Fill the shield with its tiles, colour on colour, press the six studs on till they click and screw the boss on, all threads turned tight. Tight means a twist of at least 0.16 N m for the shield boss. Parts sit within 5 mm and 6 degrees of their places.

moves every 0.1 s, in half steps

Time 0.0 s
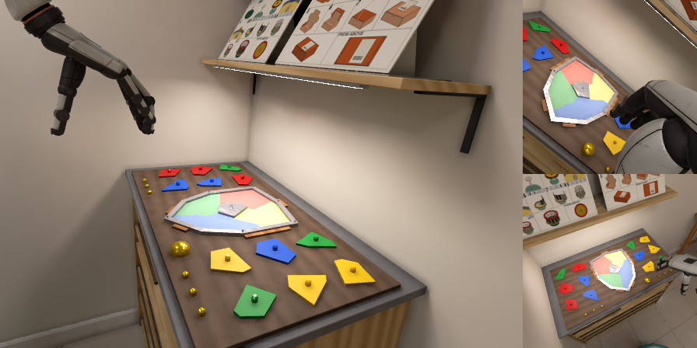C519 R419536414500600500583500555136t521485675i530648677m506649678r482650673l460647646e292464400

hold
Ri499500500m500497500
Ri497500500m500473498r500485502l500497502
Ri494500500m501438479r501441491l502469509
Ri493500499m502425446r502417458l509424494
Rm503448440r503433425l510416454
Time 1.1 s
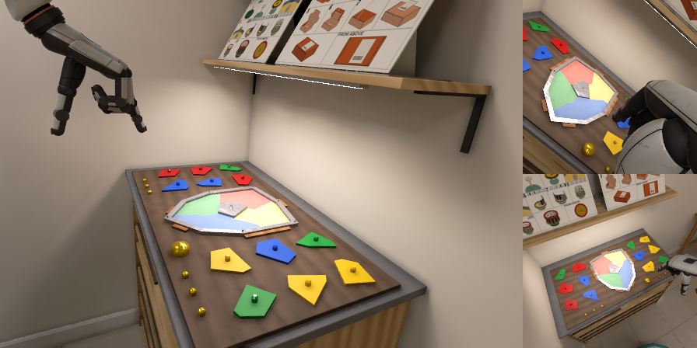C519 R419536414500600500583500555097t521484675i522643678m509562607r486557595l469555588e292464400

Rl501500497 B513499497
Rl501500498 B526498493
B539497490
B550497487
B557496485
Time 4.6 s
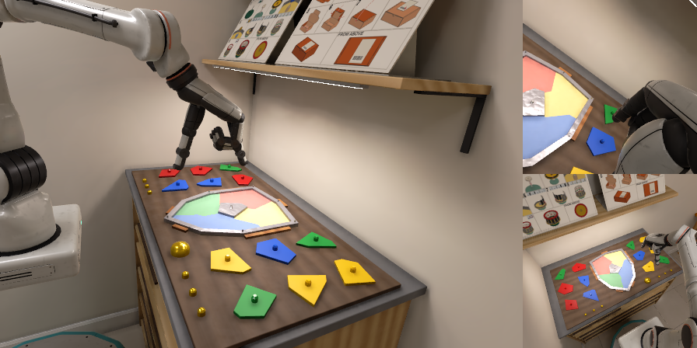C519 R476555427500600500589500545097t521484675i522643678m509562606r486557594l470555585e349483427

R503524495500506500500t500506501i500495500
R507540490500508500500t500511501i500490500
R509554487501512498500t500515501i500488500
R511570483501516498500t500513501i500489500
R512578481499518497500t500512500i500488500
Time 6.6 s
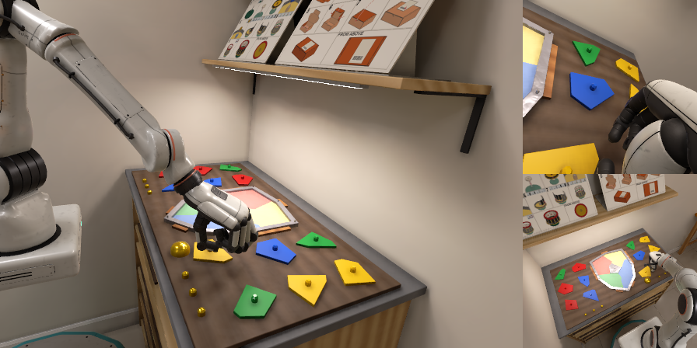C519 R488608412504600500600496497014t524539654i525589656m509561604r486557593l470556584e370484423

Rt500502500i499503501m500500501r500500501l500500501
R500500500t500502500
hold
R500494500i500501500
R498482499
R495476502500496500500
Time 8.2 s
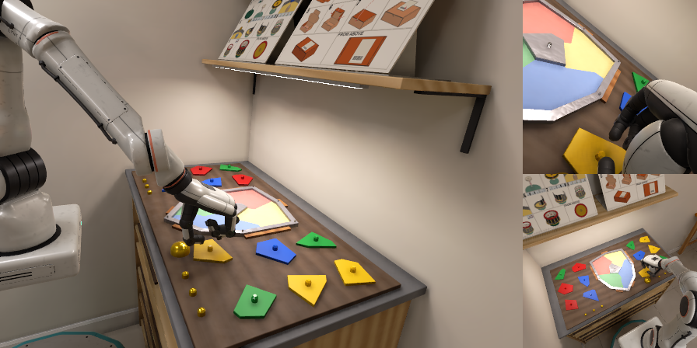C519 R477608422504600501588496548014t524541655i525591656m509561605r486557594l469556585e368484422

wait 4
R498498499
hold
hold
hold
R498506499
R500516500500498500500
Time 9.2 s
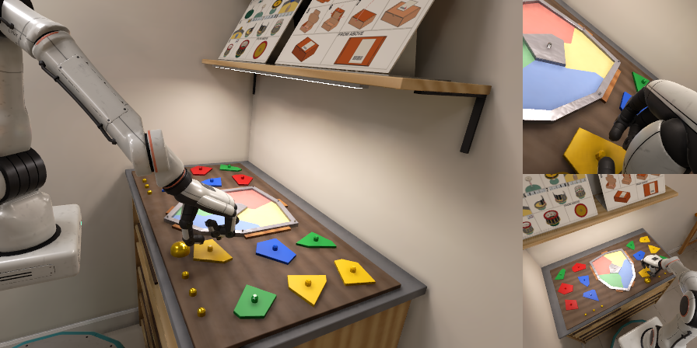C519 R477608422503600502588496548014t524541655i525591656m509561605r486557594l469556585e368484422

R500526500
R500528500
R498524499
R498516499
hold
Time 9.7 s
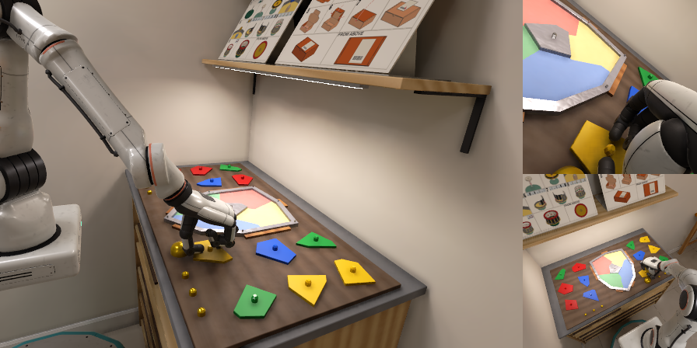C519 R477614422503600502587496549014t524541654i525591656m509561605r486557594l469556585e373485421

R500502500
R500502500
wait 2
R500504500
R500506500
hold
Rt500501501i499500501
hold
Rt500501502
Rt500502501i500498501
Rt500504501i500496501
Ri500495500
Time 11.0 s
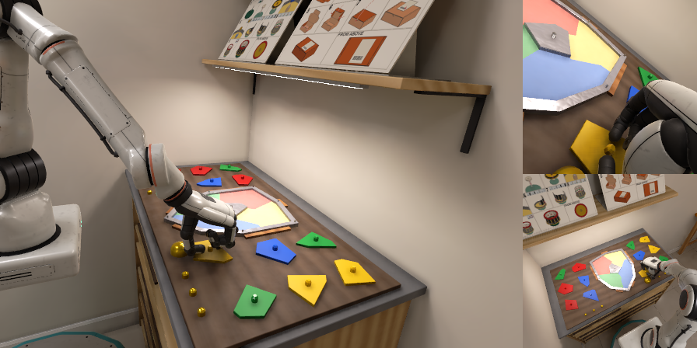C519 R477614422503600502587496549010t524544654i525590656m509561605r486557594l469556585e373485421

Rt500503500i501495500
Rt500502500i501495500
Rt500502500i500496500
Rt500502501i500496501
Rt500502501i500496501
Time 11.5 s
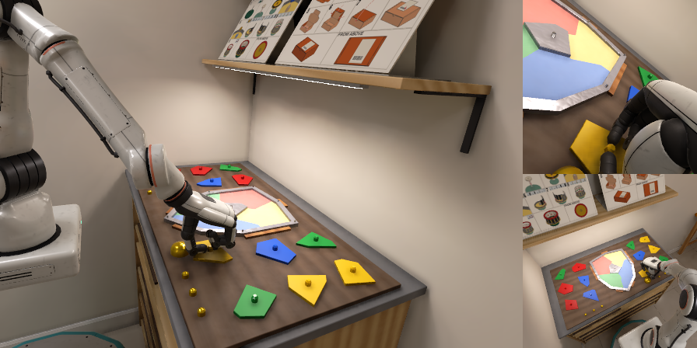C519 R477615422503600502587496548002t524549654i526583656m509561605r486557594l469556585e373485421

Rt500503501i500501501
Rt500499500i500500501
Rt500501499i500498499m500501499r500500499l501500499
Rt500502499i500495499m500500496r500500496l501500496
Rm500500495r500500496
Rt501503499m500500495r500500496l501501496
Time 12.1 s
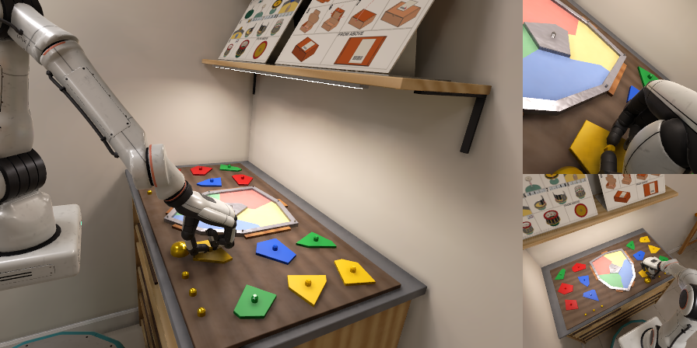C519 R477615422503600502587496548000t524550654i526581656m509562600r486557590l470556581e373485421

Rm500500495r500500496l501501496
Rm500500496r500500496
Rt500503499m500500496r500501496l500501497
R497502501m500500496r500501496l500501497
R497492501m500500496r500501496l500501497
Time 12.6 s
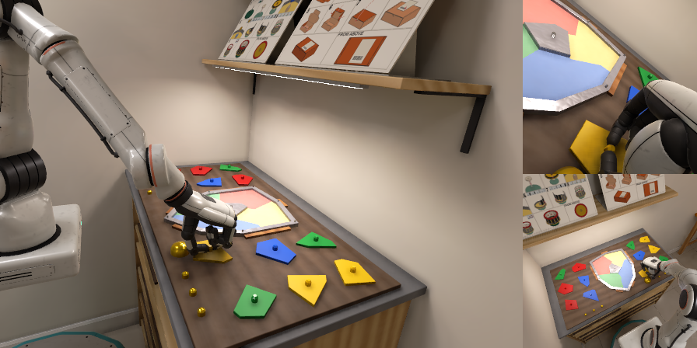C519 R477615422503600502587496549000t524550654i526581656m509562593r486558584l470558576e373485421

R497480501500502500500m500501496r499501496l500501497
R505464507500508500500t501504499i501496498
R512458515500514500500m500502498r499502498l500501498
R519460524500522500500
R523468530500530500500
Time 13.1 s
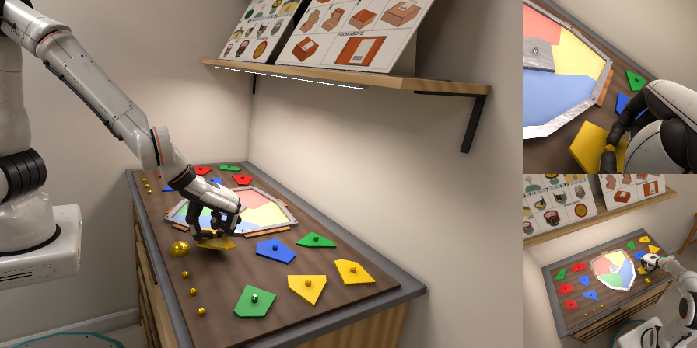C519 R480606425503600502593496536001t525550654i526581656m509564589r485559580l469559572e367484423

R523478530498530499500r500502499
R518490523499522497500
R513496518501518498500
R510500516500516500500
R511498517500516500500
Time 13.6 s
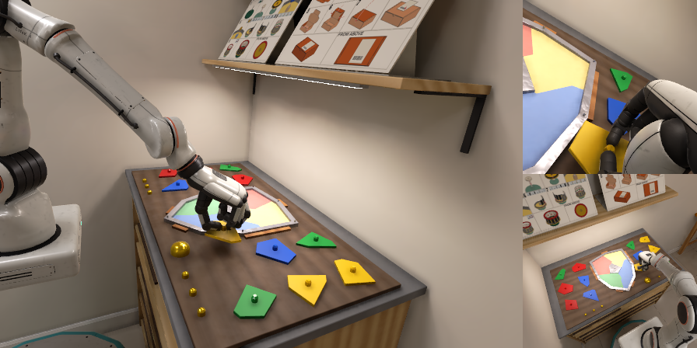C519 R484604431503600501599497517001t525550654i526581656m509564589r486561579l469559572e365483425

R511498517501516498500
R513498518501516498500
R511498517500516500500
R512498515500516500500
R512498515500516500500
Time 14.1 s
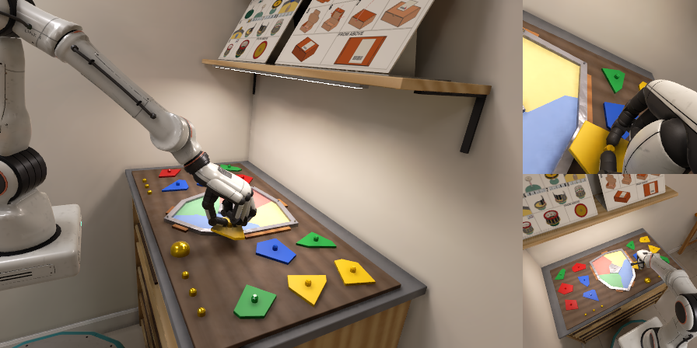C519 R488604435503600500600497502001t525550654i526581656m509564589r486561579l469559572e367484426

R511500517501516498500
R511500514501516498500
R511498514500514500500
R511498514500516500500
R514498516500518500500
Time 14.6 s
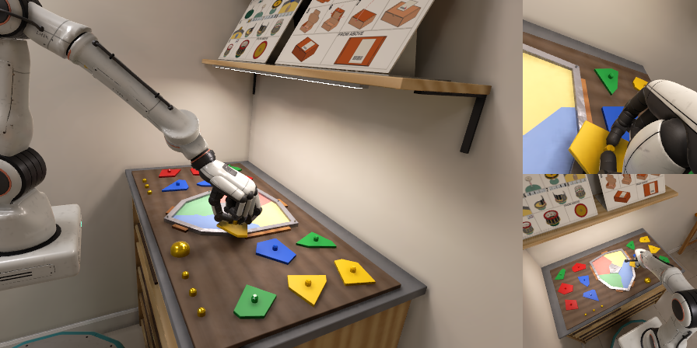C519 R491604440504600500599496487001t525550654i526581656m509564589r486561579l469559572e370484427

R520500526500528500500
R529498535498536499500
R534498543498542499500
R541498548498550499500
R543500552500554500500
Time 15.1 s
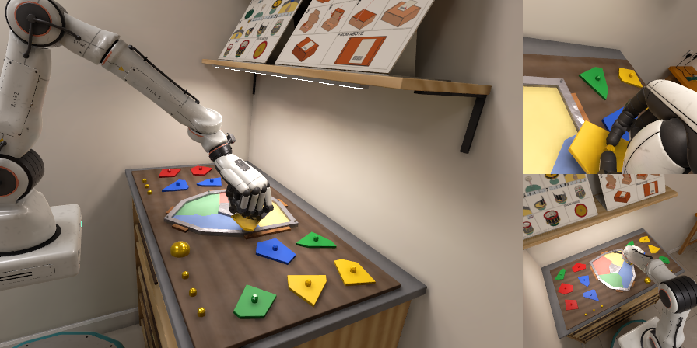C519 R501604450504600498586496450001t525550654i526581656m509564589r486561579l469559572e382487434

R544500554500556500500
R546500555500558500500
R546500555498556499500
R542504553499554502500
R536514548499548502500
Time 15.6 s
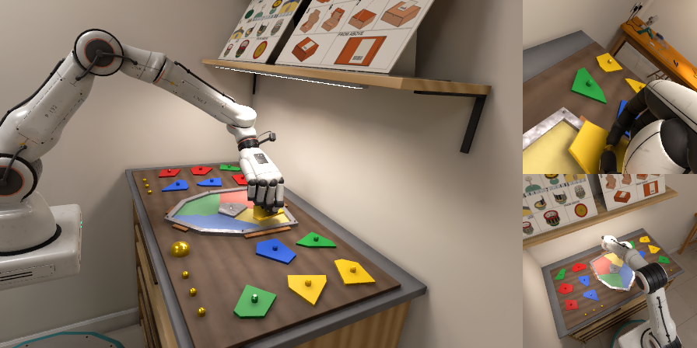C519 R513604465502600496549495413001t525550654i526581656m509564589r486561579l469559572e403500449

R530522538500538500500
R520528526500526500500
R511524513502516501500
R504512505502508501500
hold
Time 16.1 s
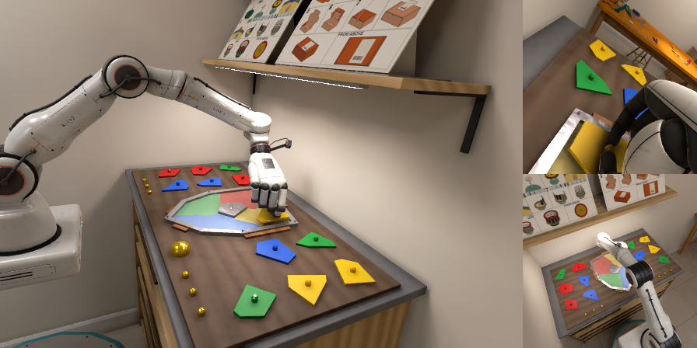C519 R517609470501600495531495405001t525550654i526581656m509564589r486561579l469559572e415513457

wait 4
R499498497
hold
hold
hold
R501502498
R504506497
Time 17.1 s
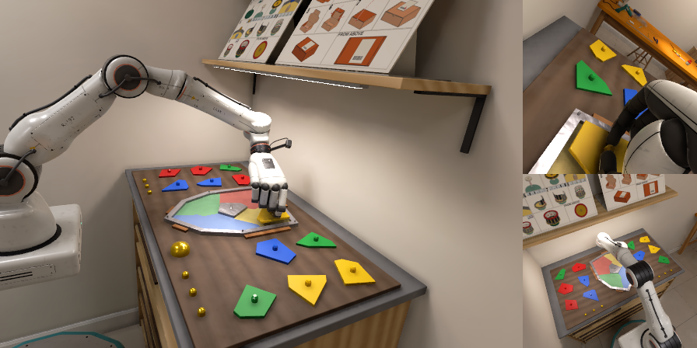C519 R517609470501600496532496405001t525550654i526581656m509564589r486561579l469559572e415513457

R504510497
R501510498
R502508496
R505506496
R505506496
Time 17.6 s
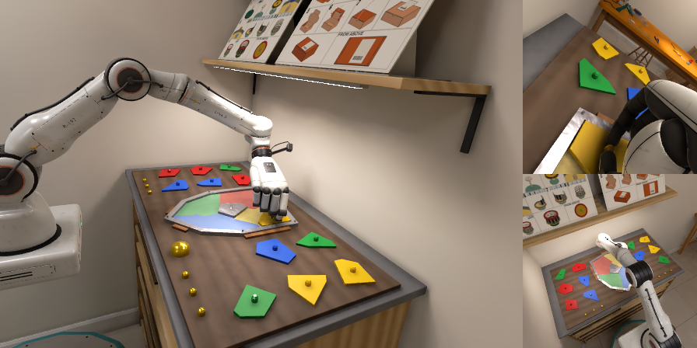C519 R518612469501600496532496405001t525550654i526581656m509564589r486561579l469559572e416515457

R503506499
hold
R498502499
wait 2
R498500499t500502499i500498499
R498498499t500500501i500499500
R499496497t500499500i500501500
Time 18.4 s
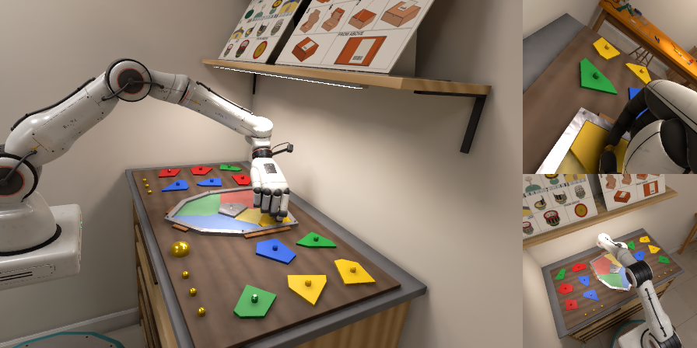C519 R519613469501600496532496405001t524550654i526581656m509564589r486561579l469559572e417515457

R499494497t500498500i500502500
R498486499t500498499i500502499
R499474497500502500500t500497500i500503500
R501466485500504500500t500493500i499508500m500498506r500498505l501498504
R506466467500506500500t500495500m500499508
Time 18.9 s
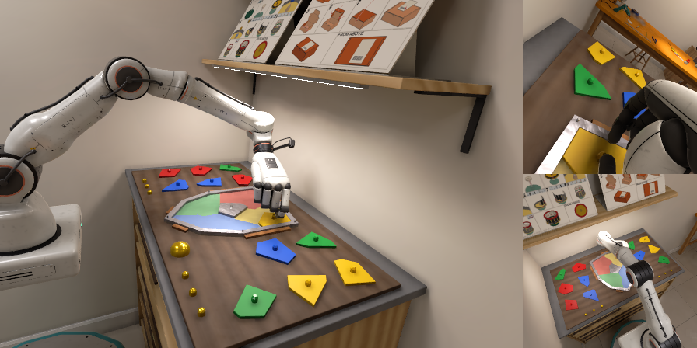C519 R519608467501600496530495405011t524543654i525588656m509563593r486559582l469558575e416514456

R511476445500510500500t500497500m500500508r500496506l501498508
R514492424500514500500m500500508r500498507l501499506
R520500405500518500500m500499507r500499506l500500504
R523500390500522500500m500500503r500501505l500500502
R523498386500524500500m500500503r500500503l500500502
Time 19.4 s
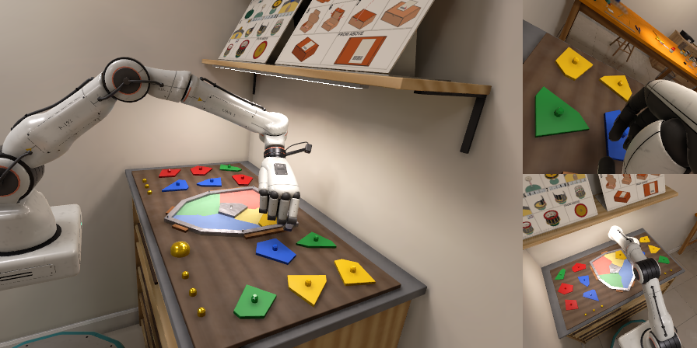C519 R525606444500600496514496401013t524542654i525591656m509562603r486557592l469556582e420514448

R522498383498524499500r500500503
R522498383498522499500l501500502
R522500388500522500500l501499501
R522498383498524499500l501499501
R522500388498522499500
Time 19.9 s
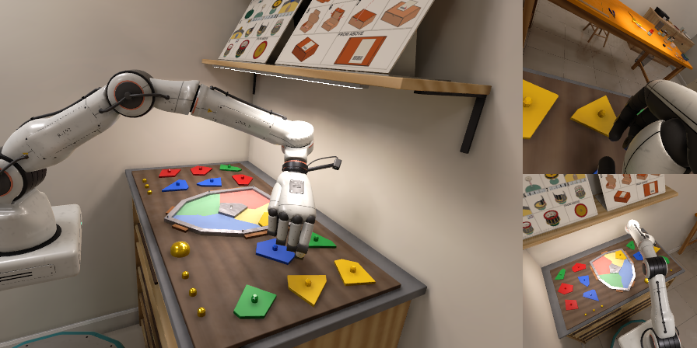C519 R531606412499600496492496400013t524542654i525591656m509562605r486557594l470555584e428520436

R519506397498520499500
R516512416498516499500
R511516440498512499500
R507516461498508499500
R503510481
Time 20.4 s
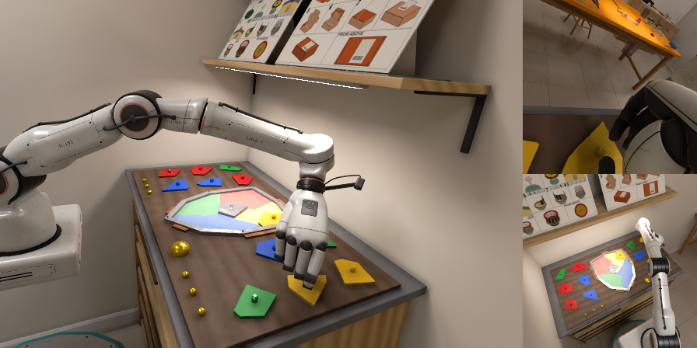C519 R535610394499600496480496402013t524542654i525591656m509562605r486557594l470555584e435531428

hold
hold
hold
hold
R496496503
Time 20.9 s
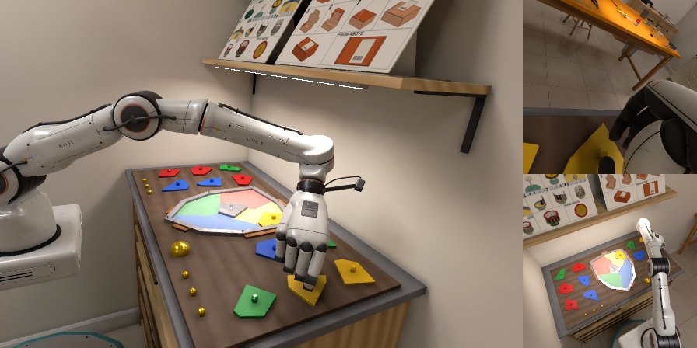C519 R535610394499600496480496402013t524542654i525591656m509562605r486557594l470555584e435531427

hold
hold
hold
R497508501t500505500i500496500
R496518503
R496524503i500496500
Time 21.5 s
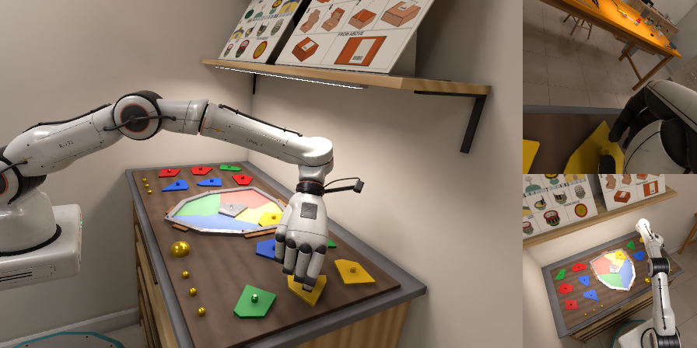C519 R535612395499600496480496402008t524546654i525588656m509562605r486557594l470555584e435531428

R497518501t500502500i500496500
R498510499t500502500i500496500
R498502499t500502500i500496500
Rt500503501i500496501
R497500501t500498501i500496501
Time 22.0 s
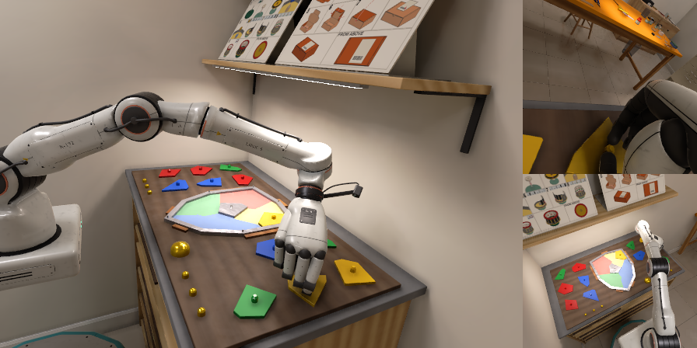C519 R535614395499600496480496402002t524549654i525583656m509562605r486557594l470555584e435532428

Ri500495500
Ri500495500
Rt500502499i500499499
Rt501505498i501498498m500500497r500501497l500500498
R497500501t501506498i501497498m500499495r500500496l501500496
R497488501m500500495r500500496l501501496
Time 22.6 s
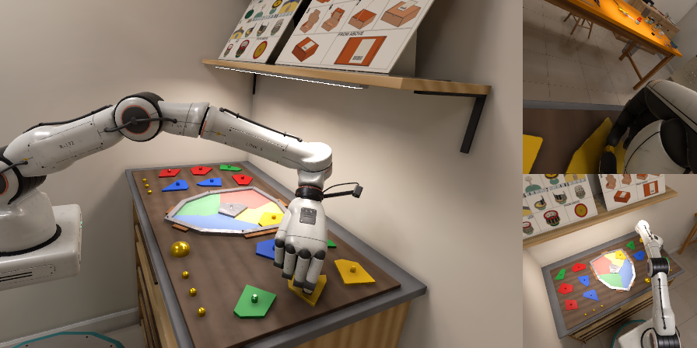C519 R535614395499600496480496402001t524549654i526580656m509562602r486557591l470555582e435532428

R496476503m500500495r500500496l501501496
R494462515500496500500i500496498m500500496r500500496l501501496
R491456534500492500500m500500496r500501496
R488458559500488500500t500504499m500500496r500501496l500501497
R483468581500482500500m500500496r499501496l500501497
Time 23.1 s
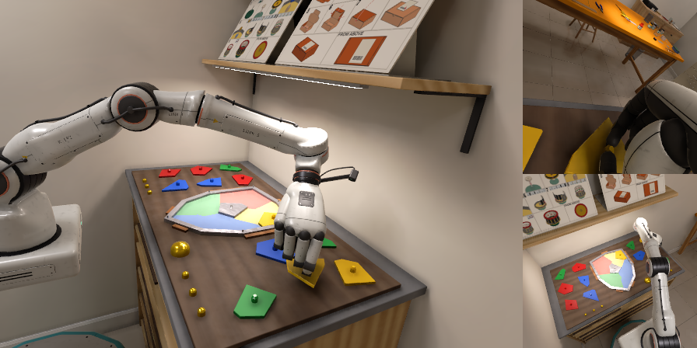C519 R534606402499600496486496401001t524549654i526580656m509562595r486558585l470557576e432526431

R478482603500476500500m500500496r499501496l500501497
R472492619500472500500m500501496r499501497l500501497
R472496623499470502500
R474496624502470501500m500502498r500502498l500501499
R474498624502470501500
